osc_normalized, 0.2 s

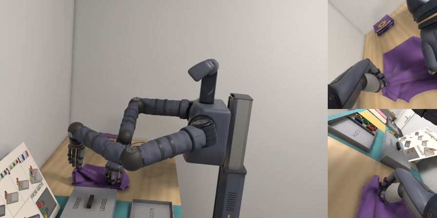R 425 132 820, 0 0 -100, 22 98 0, 0, tips 14 36 124, 22 50 126, 4 51 125, -13 47 122, -27 49 110. L 604 119 887, 0 0 -100, -18 98 0, 0, tips 14 -38 125, 17 -51 126, 3 -48 126, -13 -47 122, -28 -49 109. Base. Camera 228 1734 1536, 1 -98 -21, -100 -3 9

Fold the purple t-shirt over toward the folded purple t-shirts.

[0.000, 0.000, 0.000, 0.000, 0.000, 0.000, 1.00, -0.001, 0.007, -0.002, 0.000, 0.000, 0.000, 0.002, -0.006, 0.000, 0.000, 0.000, 0.000, 0.000, 0.000, 0.000, 0.000, 0.000, 0.000, 0.000, 0.000, 0.000, 1.00, 0.000, 0.000, 0.000, 0.000, 0.000, 0.000, 0.000, 0.000, 0.000, 0.000, 0.000, 0.000, 0.000, 0.000, 0.000, 0.000, 0.000, 0.000]
